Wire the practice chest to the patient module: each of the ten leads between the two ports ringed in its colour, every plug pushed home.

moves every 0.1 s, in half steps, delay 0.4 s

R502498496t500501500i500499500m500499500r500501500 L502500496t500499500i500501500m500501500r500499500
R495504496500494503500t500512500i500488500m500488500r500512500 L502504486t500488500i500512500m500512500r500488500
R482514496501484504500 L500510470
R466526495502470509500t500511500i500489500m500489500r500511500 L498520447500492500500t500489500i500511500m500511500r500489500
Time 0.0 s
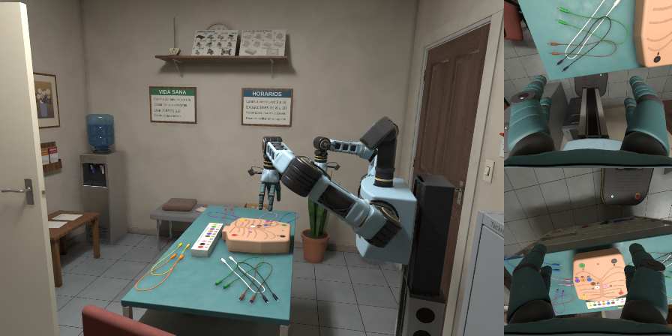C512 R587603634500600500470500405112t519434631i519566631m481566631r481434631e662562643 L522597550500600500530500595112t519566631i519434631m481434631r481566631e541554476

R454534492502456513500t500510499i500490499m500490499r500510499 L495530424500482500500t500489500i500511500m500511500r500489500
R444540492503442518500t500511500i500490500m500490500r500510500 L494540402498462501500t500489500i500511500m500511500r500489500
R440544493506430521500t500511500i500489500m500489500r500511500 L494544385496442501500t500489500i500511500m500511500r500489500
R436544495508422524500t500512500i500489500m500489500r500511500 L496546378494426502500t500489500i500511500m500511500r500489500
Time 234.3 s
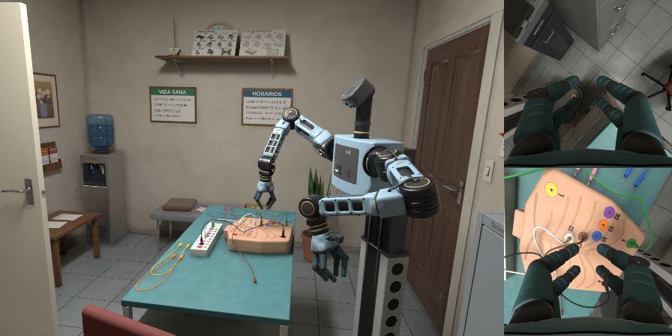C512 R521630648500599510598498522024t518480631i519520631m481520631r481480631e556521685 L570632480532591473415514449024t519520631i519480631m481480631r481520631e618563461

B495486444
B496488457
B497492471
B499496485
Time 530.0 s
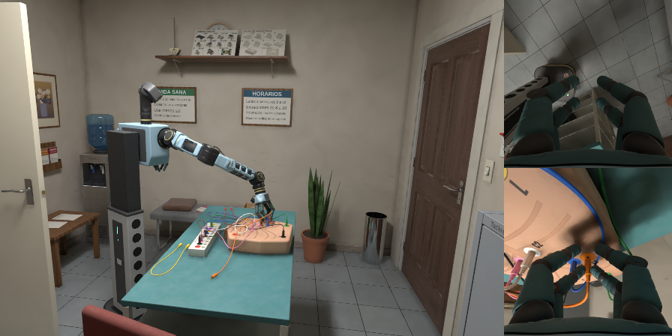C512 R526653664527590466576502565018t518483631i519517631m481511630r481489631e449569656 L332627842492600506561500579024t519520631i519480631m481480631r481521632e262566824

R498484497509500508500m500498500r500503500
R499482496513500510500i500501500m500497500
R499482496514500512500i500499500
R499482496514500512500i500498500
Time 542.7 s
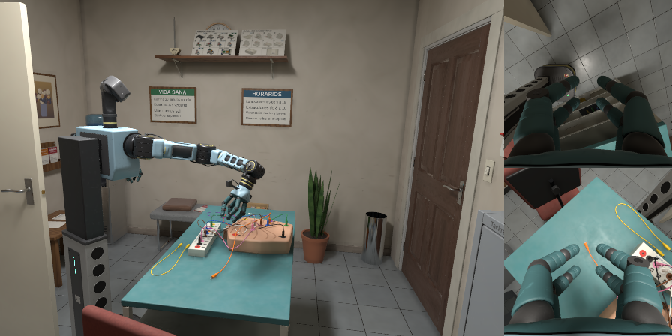C512 R482617564454582466440500580023t518481631i519519631m481519631r481480631e448563632 L315626748492599506558500582024t519520631i519480631m481480631r481521632e245565729

R497518492e500520500 L497516492e500520500
R497536492e500538500 L497534492e501538502
R499552498e500552500 L499552498e503552500
R498564501e499558498 L500566503e503558500
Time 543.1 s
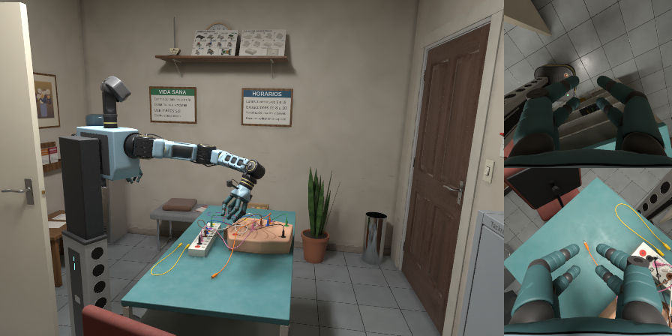C512 R482617565454582465440500580023t518481631i519519631m481519631r481480631e448563631 L315627749492600505558500582024t519520631i519480631m481480631r481521632e245565728

R498556501e500552500 L498558501e503552500
R497552500e500550500 L497552500e500550500
R496548498e500550500 L496548498e500550500
R496546498e500548500 L498546497e501548502
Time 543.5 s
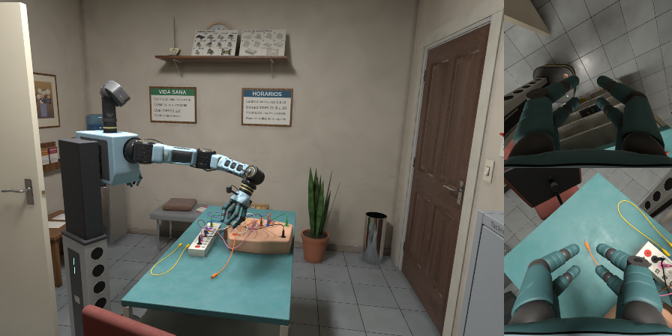C512 R482624563454582466440500580023t518481631i519519631m481519631r481480631e448569630 L315634748492599506558500582024t519520631i519480631m481480631r481521632e245571728

R497544500e500548500 L499546498e501548502
R500544500e500546500 L499544498e501548502
R499538498e501544502 L497538500e500548500
R499524498e501532502 L497524500e500536500
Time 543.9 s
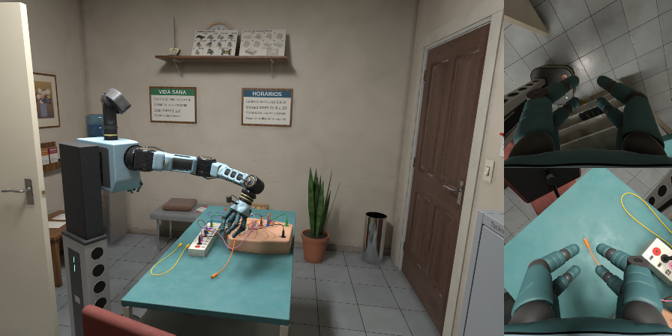C512 R482634564454582466440500580023t518481631i519519631m481519631r481480631e448578630 L315643749492600506558500582024t519520631i519480631m481480631r481521632e245580728

hold
R497500500
hold
hold
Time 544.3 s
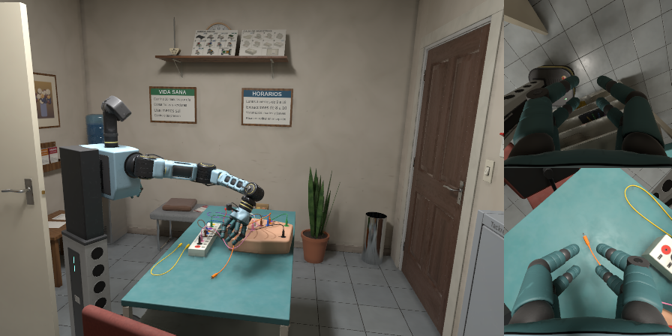C512 R482642564454582466440500580023t518481631i519519631m481519631r481480631e448587630 L315651748492600506558500582024t519520631i519480631m481480631r481521632e245588728

R483500490495492504500 L499482498
R467504482489484508500e490482530 L499462498
R455516476481472514500e483472545 L499434498
R452534476474464519500e480486547 L497418500
R460554480469456526500e470528550 L497410500
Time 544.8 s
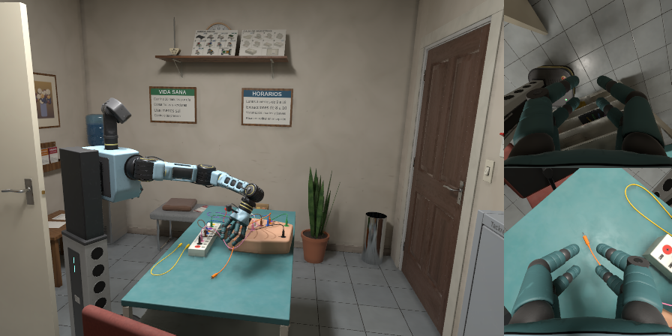C512 R482642564454582466440500580023t518481631i519519631m481519631r481480631e448589630 L315652749492600506558500582024t519520631i519480631m481480631r481521632e245590728

R469570486467454530500 L498414501
R482574489469460528500 L500428500
R486572488475470524500 L500444500
R489558488485484514500 L499466498
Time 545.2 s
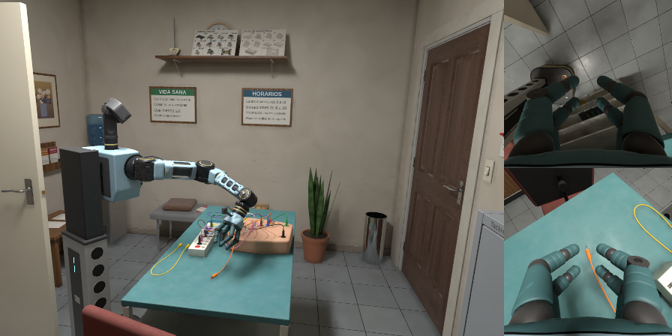C512 R475646559455573449427503568023t518481631i519519631m481519631r481480631e446586637 L315640749492600506558499582024t519520631i519480631m481480631r481521632e245588728

R490544490
R494526492 L498496497500502500500
hold
hold
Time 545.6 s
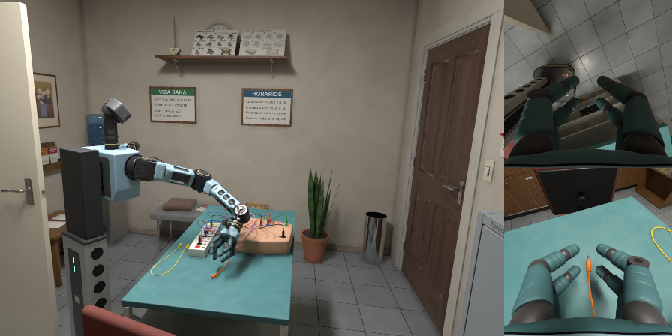C512 R471658557458554427413501550023t518481631i519519631m481519631r481480631e440599642 L315627749492600506558500582024t519520631i519480631m481480631r481521632e246586729

hold
hold
hold
hold
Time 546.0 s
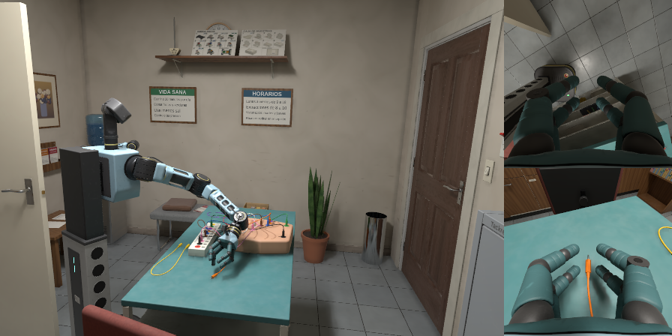C512 R471663555459553426413500549023t518481631i519519631m481519631r481480631e439604641 L315626749492600506559500581024t519520631i519480631m481480631r481521632e246586729

R499500498
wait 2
R496516495495500504500
R493532490490500507500
R493542488486500508500
R494540489488500507500
R495534494489500506500
R496524495
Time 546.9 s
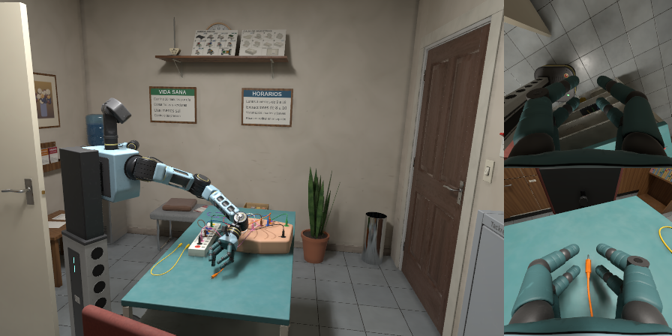C512 R470664555458551425413500549023t518481631i519519631m481519631r481480631e439605640 L315627749492600506559500581024t519520631i519480631m481480631r481521632e246586729

R498514497497500502500
R499506498
hold
hold
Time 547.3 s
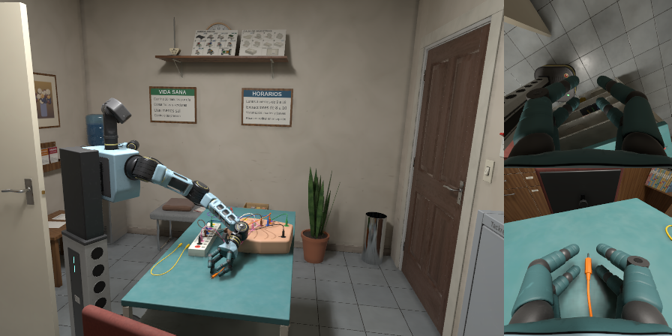C512 R470671553456543421413500549023t518481631i519519631m481519631r481480631e437612636 L315626749492600506559500581024t519520631i519480631m481480631r481521632e246586729

R499502498t500504500i500495500m500495500r500504500
hold
Rt500504500i500495500
Rt500504500i500495500m500495500r500505500
Rt500504500i500495500m500494500r500505500
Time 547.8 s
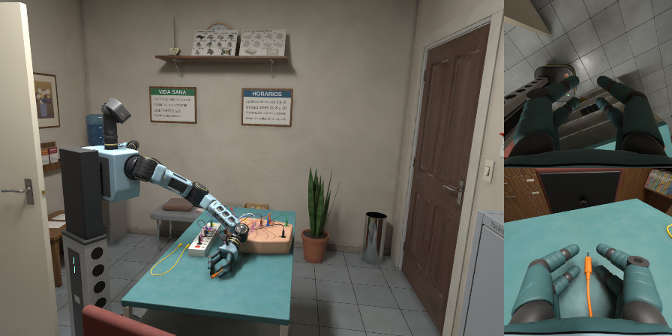C512 R469671553456542421413500549023t518481631i519519631m481519631r481480631e437614634 L315627749492600506558500581024t519520631i519480631m481480631r481521632e246586729

Rt500504500i500495500r500505500
Rt500504500i500495500m500494500r500505500
Rt500504500i500495500m500494499r500505500
Rt500504500i500495500m500493499r500506500
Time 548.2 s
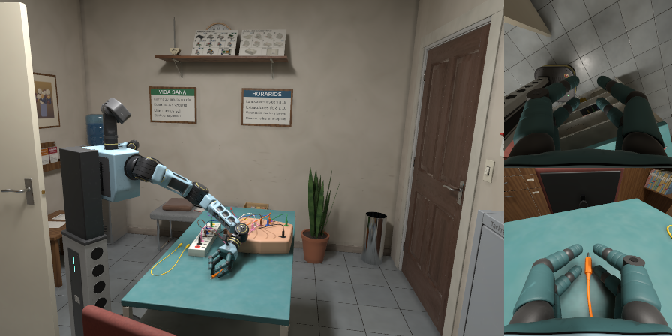C512 R469671553456542421413500549012t518486631i519514631m481515631r481483631e437614634 L315627749492600506559500581024t519520631i519480631m481480631r481521632e246586729

R499502498t500493500i500508500m500493497r500507498
Rm500486493r500517492
R499502498r500516492
hold
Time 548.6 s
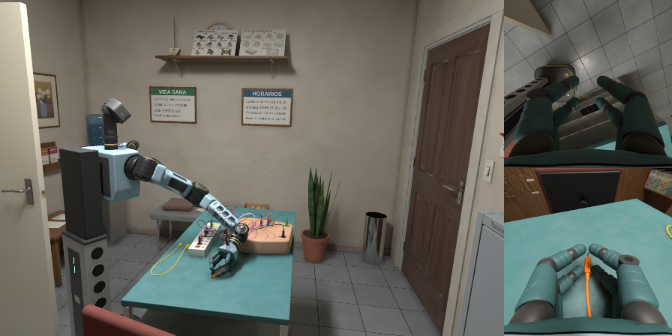C512 R469671553455542421413499549001t518491631i519508631m481512632r481486632e437614634 L315627749492600506559500581024t519520631i519480631m481480631r481521632e246586729

hold
hold
hold
Rr499514494
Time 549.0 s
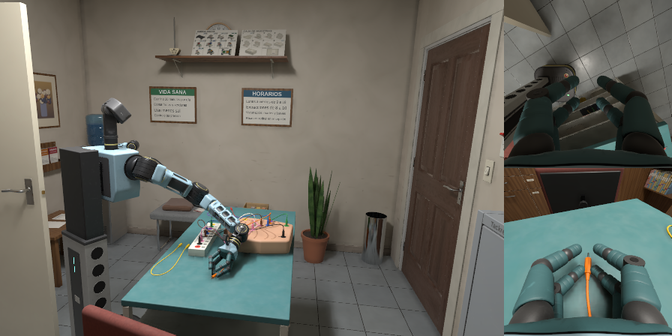C512 R469671553456542421413500549015t518484631i519515631m481511631r481488631e437614634 L315627749492600506559500581024t519520631i519480631m481480631r481521632e246586729

Rr499514494
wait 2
R498482501500500497500
R497462502500502493500e502474526
R496434511496508481500e498458544
R493414520491514464500e493448558
R491398534488522447500 L497500500
R488392541485528436500
R489394546485534429500
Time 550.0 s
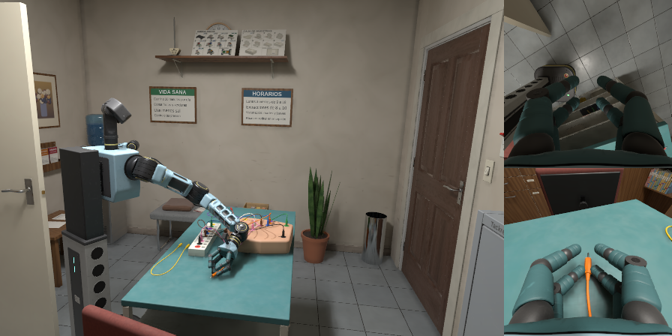C512 R469669553456543421413501549017t518483631i519517631m481511631r481488631e437612636 L315626748492599506559500581024t519520631i519480631m481480631r481521632e246586729

R490400547486538428500
R491408549488542427500
R493414550489544428500
R495422556490546430500e466462538
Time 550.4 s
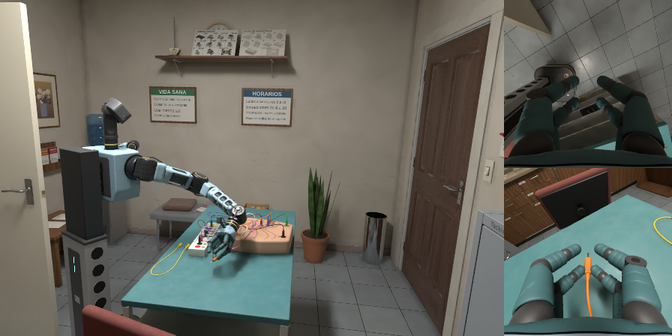C512 R469655558460549423420523556017t518483631i519517631m481511631r481488631e435602648 L315627749492599506558500581024t519520631i519480631m481480631r481521632e246586729

R498430564491548432500e461462539
R501440574493550433500e459468535
R503450585495550434500e457478532
R506462595497552435500
